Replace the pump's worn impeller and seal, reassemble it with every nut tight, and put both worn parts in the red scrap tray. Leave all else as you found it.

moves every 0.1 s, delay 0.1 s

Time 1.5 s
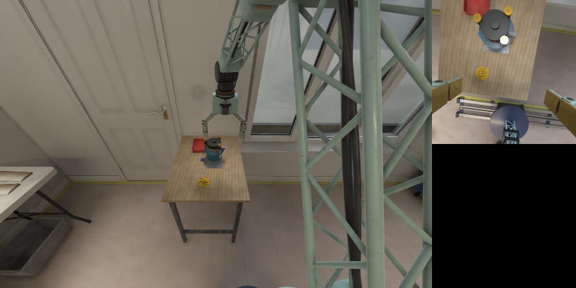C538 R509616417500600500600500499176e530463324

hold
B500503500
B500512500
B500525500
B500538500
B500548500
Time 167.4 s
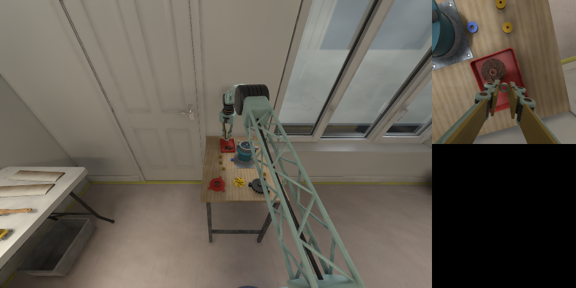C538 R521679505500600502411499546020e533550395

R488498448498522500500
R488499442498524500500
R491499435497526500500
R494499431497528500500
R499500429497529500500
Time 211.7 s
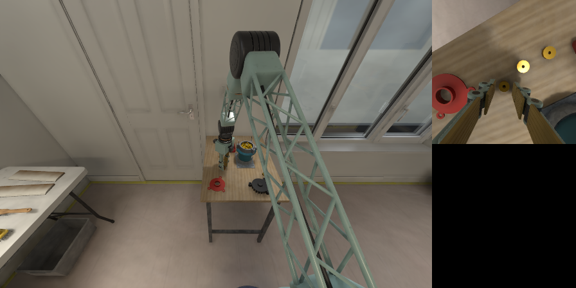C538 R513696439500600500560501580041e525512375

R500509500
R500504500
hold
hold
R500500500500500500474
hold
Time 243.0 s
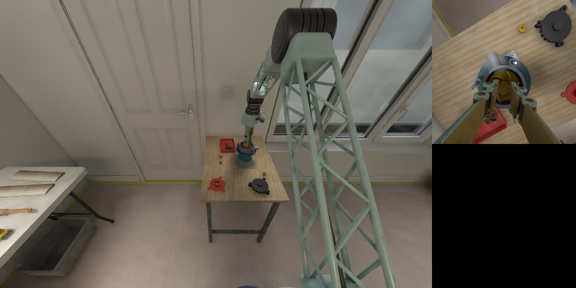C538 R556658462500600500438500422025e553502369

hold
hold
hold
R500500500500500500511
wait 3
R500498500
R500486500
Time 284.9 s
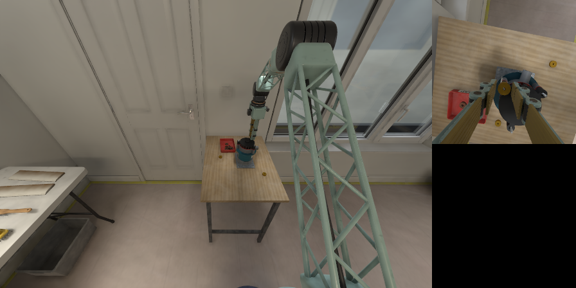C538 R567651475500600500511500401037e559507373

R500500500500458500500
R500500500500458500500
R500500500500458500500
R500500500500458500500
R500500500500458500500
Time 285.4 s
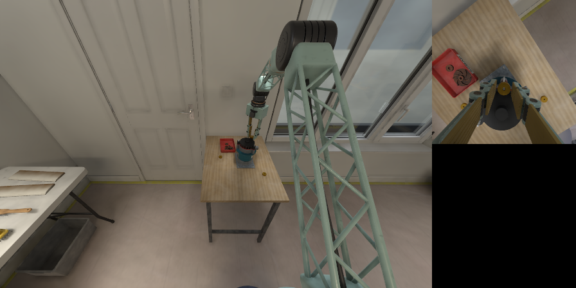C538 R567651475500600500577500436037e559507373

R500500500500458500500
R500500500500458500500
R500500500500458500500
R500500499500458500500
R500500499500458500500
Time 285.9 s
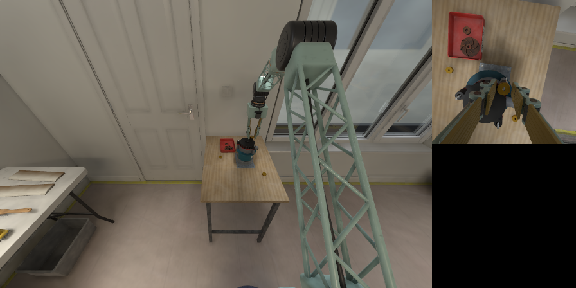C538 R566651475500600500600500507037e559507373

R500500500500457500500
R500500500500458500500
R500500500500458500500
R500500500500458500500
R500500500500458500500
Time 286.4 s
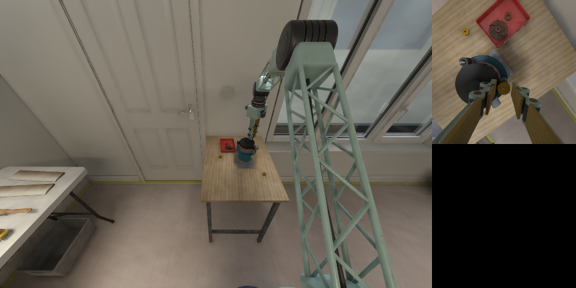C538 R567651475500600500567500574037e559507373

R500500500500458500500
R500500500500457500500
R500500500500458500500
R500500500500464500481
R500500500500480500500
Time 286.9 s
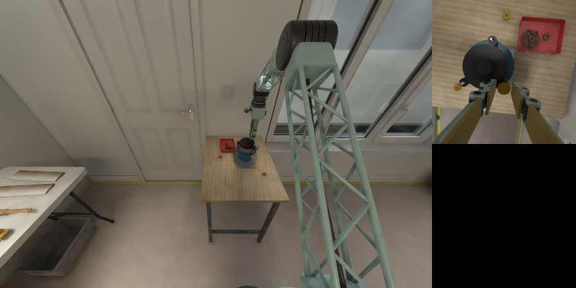C538 R567651475500600500497500600037e559507373

hold
R500500500500500500500
hold
hold
R500500500500507500500
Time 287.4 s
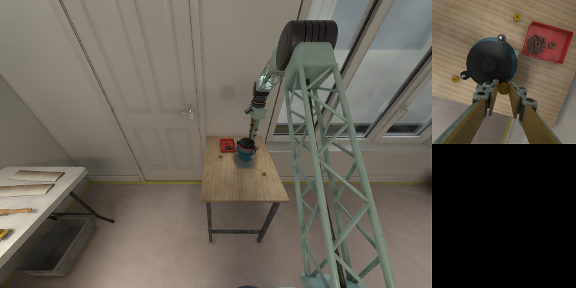C538 R567651475500600500486500599027e559507373

R500500500500522500500
R500500500500536500500
R500500500500542500500
R500500500500542500500
R500500500500542500500
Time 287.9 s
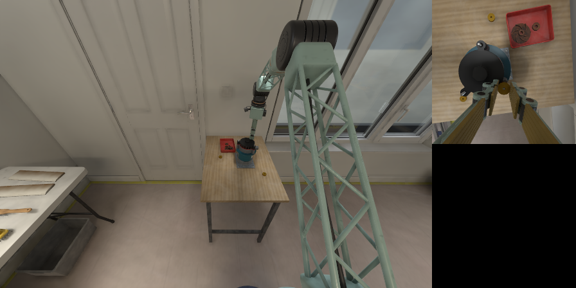C538 R567651475500600500537500593027e559507373

R500500500500542500500
R500500501500542500500
R500500501500542500500
R500500501500542500500
R500500501500542500500
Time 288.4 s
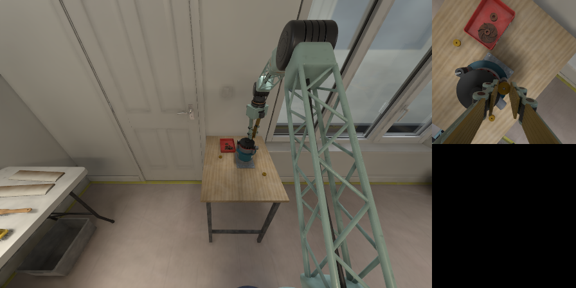C538 R566651475500600500591500542027e559507373

R500500501500542500500
R500500501500543500500
R500500501500543500500
R500500501500542500500
R500500501500542500500
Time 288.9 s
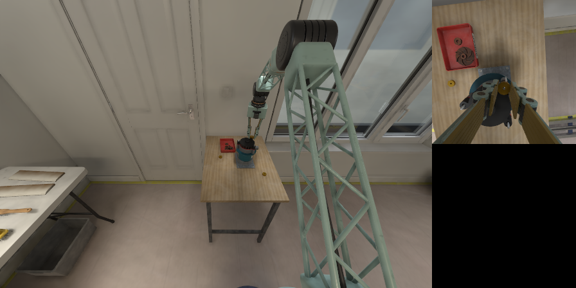C538 R566651474500600500594500467027e559507373

R500500501500542500500
R500500501500542500500
R500500501500542500500
R500500501500542500500
R500500501500542500500
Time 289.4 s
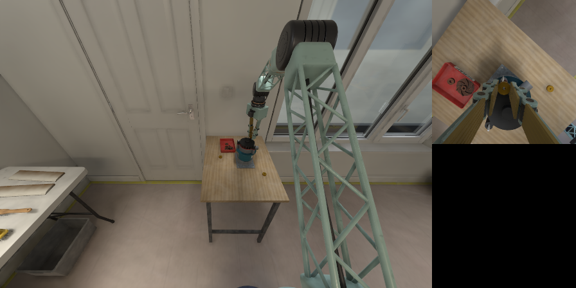C538 R566651475500600500546500411027e559507373

R500500500500542500500
R500500500500542500500
R500500500500543500500
R500500500500543500500
R500500500500542500500
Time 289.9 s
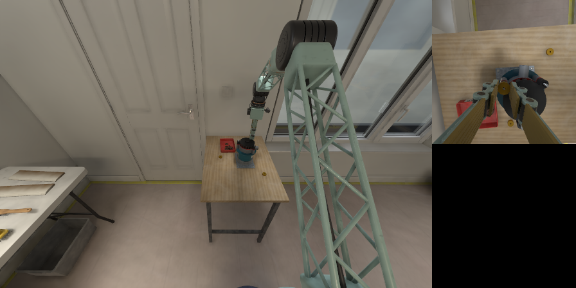C538 R566651475500600500471500404027e559507373

R500500500500542500500
R500500500500542500500
R500500500500542500500
R500500500500542500500
R500500500500542500500
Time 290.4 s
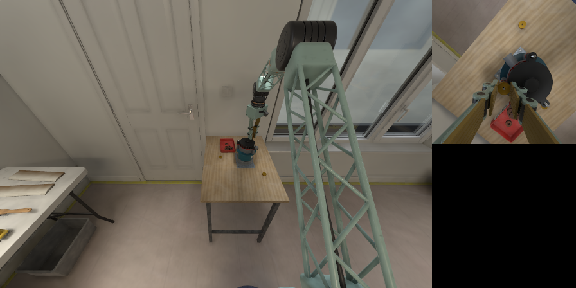C538 R566651475500600500413500451027e559507373

R500500500500533500500
R500500500500517500500
hold
hold
R500500500500500500510
hold
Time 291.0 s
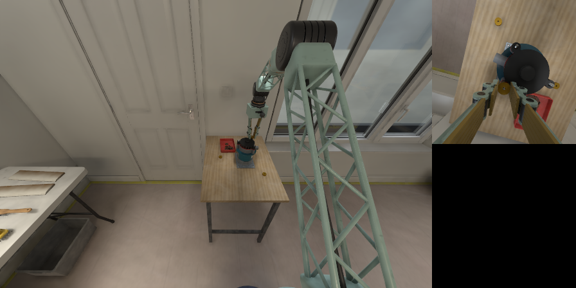C538 R566651475500600500401500486027e559507373

hold
hold
R500500500500497500500
R500500500500483500500
R500500500500468500500
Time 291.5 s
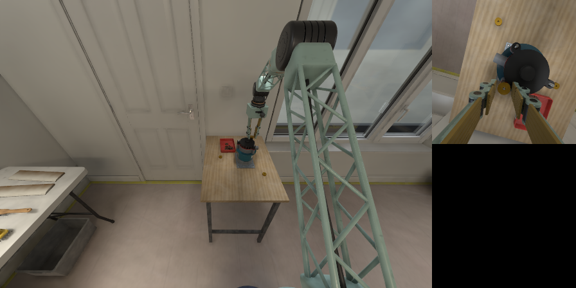C538 R566651475500600500401500485037e559507373

R500500500500459500500
R500500500500457500500
R500500500500457500500
R500500500500458500500
R500500500500458500500
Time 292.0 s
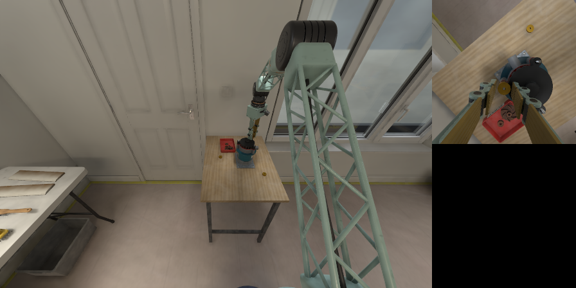C538 R566651475500600500433500426037e559507373

R500500500500458500500
R500500500500458500500
R500500500500458500500
R500500500500458500500
R500500500500458500500
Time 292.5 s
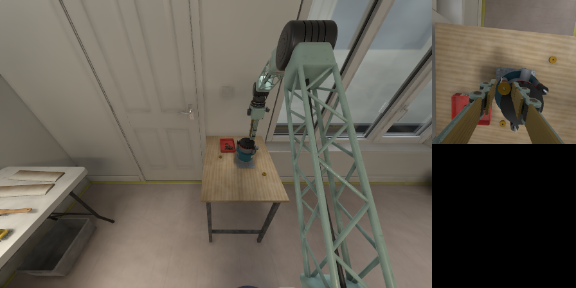C538 R566651475500600500502500400037e559507373

R500500500499458500500
R500500500499458500500
R500500500500458500500
R500500500500458500500
R500500500500457500500
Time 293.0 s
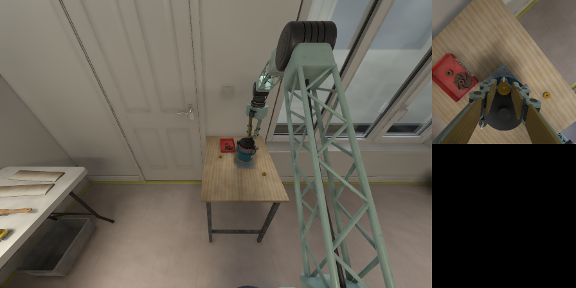C538 R566651475500600500571500429037e559507373

R500501500500457500500
R500499500500458500500
R500499500500458500500
R500500500500458500500
R500500500500458500500
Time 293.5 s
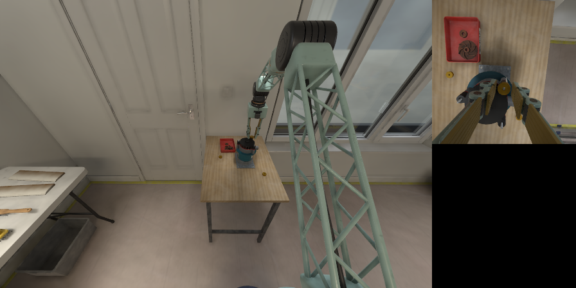C538 R566651475500600500600500499037e559507373

R500500500500458500500
R500500500500458500500
R500500500500458500500
R500500500500458500500
R500500500500458500500
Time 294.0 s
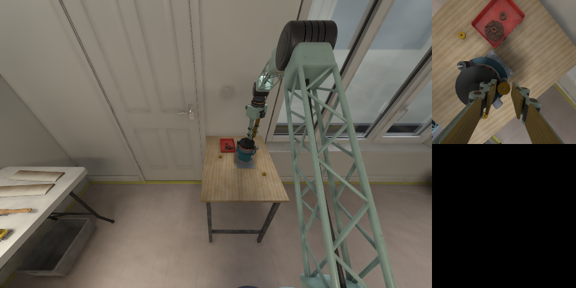C538 R566651475500600500573500568037e559507373

R500500500500458500500
R500500500500458500500
R500500500500458500500
R500500500500463500477
R500500500500478500500
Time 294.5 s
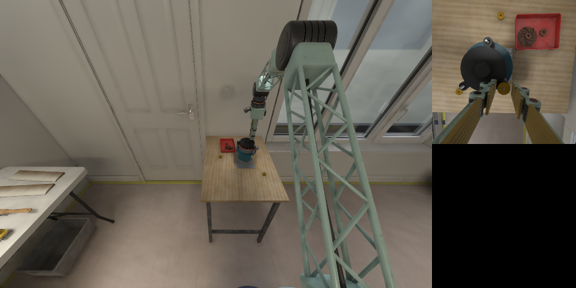C538 R566651475500600500506500600037e559507373

hold
hold
hold
hold
R500500500500505500500
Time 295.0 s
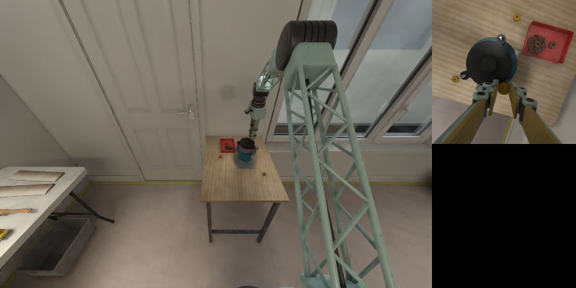C538 R566651475500600500487500599027e559507373

R500500500500521500500
R500500500500536500500
R500500500500542500500
R500500500500543500500
R500500500500543500500
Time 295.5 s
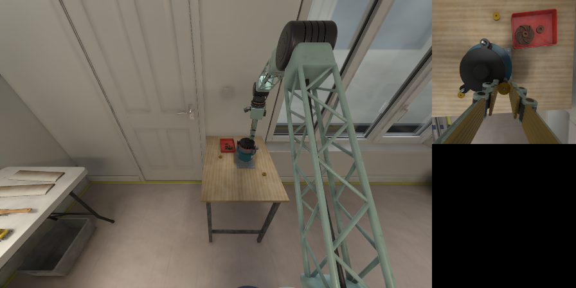C538 R566651475500600500529500596027e559507373

R500500500500543500500
R500500500500543500500
R500500500500543500500
R500500500500543500500
R500500500500543500500
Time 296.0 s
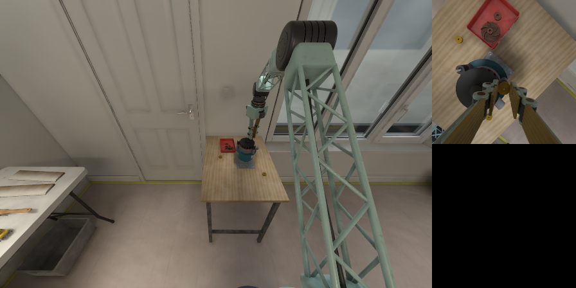C538 R566651475500600500588500548027e559507373

R500500500500543500500
R500500500500544500500
R500500500500544500500
R500500500500543500500
R500500500500543500500
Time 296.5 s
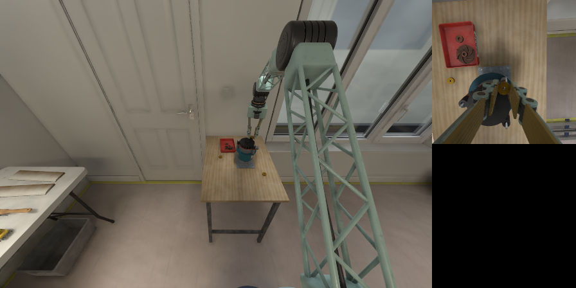C538 R566651474500600500596500472027e559507373

R500500500500543500500
R500500500500543500500
R500500500500543500500
R500500500500543500500
R500500500500543500500
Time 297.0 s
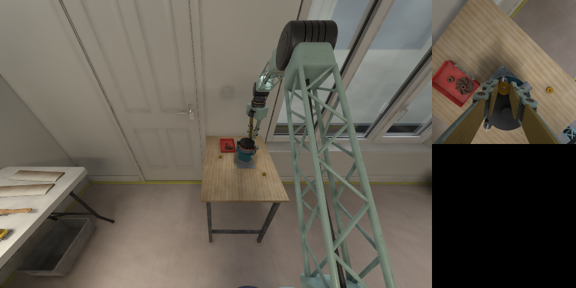C538 R566651475500600500548500413027e559507373

R500500500500543500500
R500500500500544500500
R500500500500544500500
R500500500500543500500
R500500500500543500500
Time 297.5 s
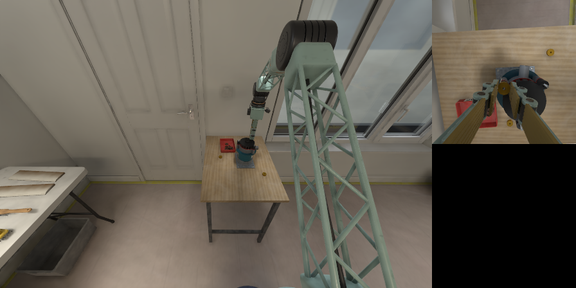C538 R566651475500600500472500404027e559507373

R500500500500544500500
R500500500500539500500
R500500500500524500500
hold
hold
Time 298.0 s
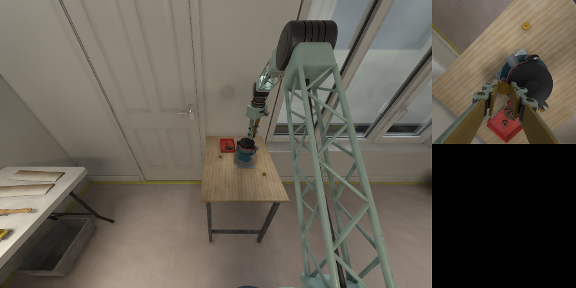C538 R566651475500600500420500440027e559507373

R500500500500502500513
hold
hold
hold
hold
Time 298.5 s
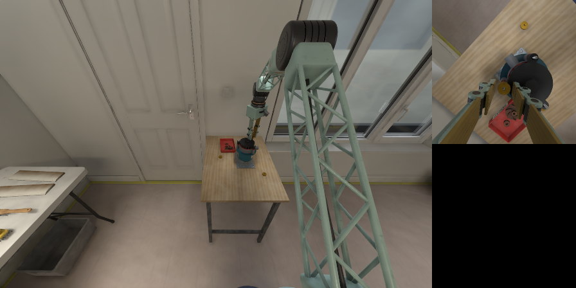C538 R566651475500600500419500441040e559507373

R500490500500497500500
R501476499500492500504
R506471487500482500500
R512480470500470500500
R518491455499463500500
